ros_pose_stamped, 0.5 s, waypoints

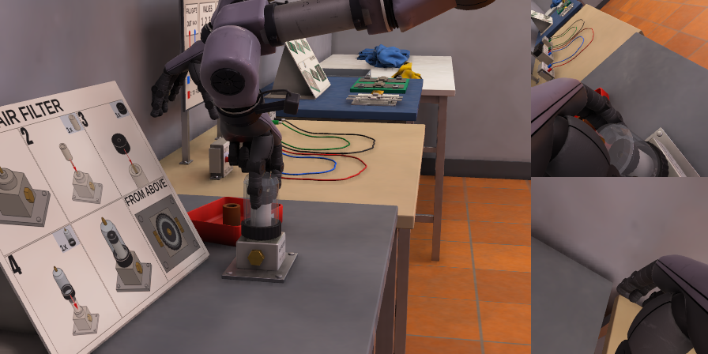R 621 46 173, 0 0 -100, 100 0 0, 96, tips 15 -12 123, 26 105 124, 5 106 125, -16 106 122, -40 102 103. L 351 358 112, 1 1 -100, -7 100 1, 44, tips 15 -17 124, 23 -76 125, 5 -77 125, -12 -43 56, -28 -40 51. Base. Camera -59 1463 410, 33 -91 -23, -94 -34 0
right_pose: {position: {x: 0.6208, y: 0.0458, z: 0.1732}, orientation: {x: 0.707, y: 0.707, z: 0.000, w: 0.000}}
right_gripper: {position: 0.0960}
right_thumb: {thumb_x: 0.0150, thumb_y: -0.0120, thumb_z: 0.1231}
right_index: {index_x: 0.0259, index_y: 0.1054, index_z: 0.1244}
right_middle: {middle_x: 0.0050, middle_y: 0.1063, middle_z: 0.1253}
right_ring: {ring_x: -0.0161, ring_y: 0.1062, ring_z: 0.1217}
right_little: {little_x: -0.0397, little_y: 0.1020, little_z: 0.1032}
left_pose: {position: {x: 0.3508, y: 0.3582, z: 0.1117}, orientation: {x: -0.036, y: 0.999, z: 0.005, w: 0.006}}
left_gripper: {position: 0.0445}
left_thumb: {thumb_x: 0.0151, thumb_y: -0.0168, thumb_z: 0.1242}
left_index: {index_x: 0.0231, index_y: -0.0760, index_z: 0.1250}
left_middle: {middle_x: 0.0050, middle_y: -0.0765, middle_z: 0.1251}
left_ring: {ring_x: -0.0117, ring_y: -0.0425, ring_z: 0.0559}
left_little: {little_x: -0.0277, little_y: -0.0399, little_z: 0.0512}
base: {forward: 0.0000, left: 0.0000, turn_left: 0.000}

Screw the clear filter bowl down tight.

right_pose: {position: {x: 0.6210, y: 0.0455, z: 0.1734}, orientation: {x: 0.707, y: 0.707, z: 0.000, w: 0.000}}
left_pose: {position: {x: 0.3522, y: 0.3590, z: 0.1124}, orientation: {x: 0.476, y: 0.880, z: 0.000, w: 0.002}}
left_gripper: {position: 0.0438}
left_thumb: {thumb_x: 0.0147, thumb_y: -0.0160, thumb_z: 0.1242}
left_index: {index_x: 0.0232, index_y: -0.0764, index_z: 0.1242}
left_middle: {middle_x: 0.0050, middle_y: -0.0758, middle_z: 0.1252}
left_ring: {ring_x: -0.0116, ring_y: -0.0426, ring_z: 0.0558}
left_little: {little_x: -0.0275, little_y: -0.0399, little_z: 0.0512}
base: {forward: 0.0001, left: 0.0000, turn_left: 0.000}
